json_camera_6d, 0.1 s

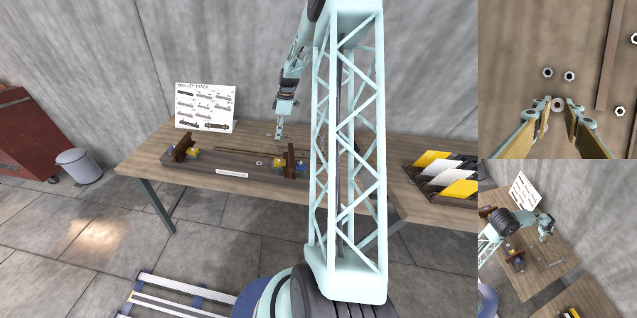R 252 -160 1028, 0 75 66, -19 65 -74, 28. Base. Head -20 42. Camera 597, 0 -75 -66
{"arm": {"position": [0.252, -0.160, 1.028], "rotation": [0.982, 0.127, -0.143, -0.191, 0.651, -0.735], "gripper": 0.028}, "base": [0.000, 0.000, 0.000], "head": [-0.344, 0.727]}

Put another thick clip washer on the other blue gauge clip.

{"arm": {"position": [0.230, -0.167, 1.011], "rotation": [0.982, 0.127, -0.143, -0.191, 0.651, -0.735], "gripper": 0.000}, "base": [0.000, 0.000, 0.000], "head": [-0.343, 0.727]}
